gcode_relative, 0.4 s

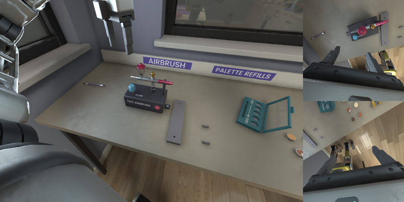R 334 -281 315, 0 0 -100, 0 -100 0, 110. L 397 330 262, 1 -1 -100, -26 -97 0, 80. Base. Head 31 45. Camera 110 42 407, 61 37 -70, 52 -86 0

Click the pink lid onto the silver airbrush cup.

T2 G91 G1 X-16.6 Y12.4 Z12.0
